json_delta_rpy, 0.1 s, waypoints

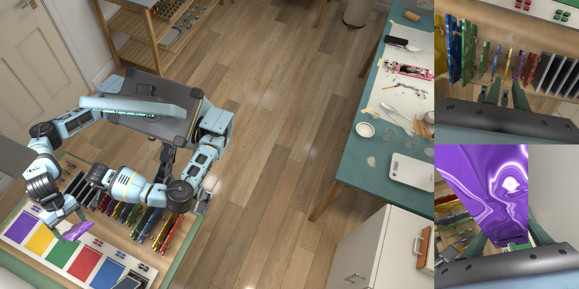R 635 -44 317, 31 39 -86, 94 -23 23, 81. L 435 -53 166, -1 0 -100, -6 -100 0, 24. Base. Camera 726 548 1417, -47 -21 -86, -38 92 -1

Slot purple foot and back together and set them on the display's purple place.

{"right": {"position": {"x": -7.0, "y": -2.5, "z": 6.1}, "rotation": {"roll": 2.7, "pitch": 6.2, "yaw": -3.9}, "grip": 0.64}, "left": {"position": {"x": -3.1, "y": -31.6, "z": -24.0}, "rotation": {"roll": -3.2, "pitch": 0.4, "yaw": -1.6}}}
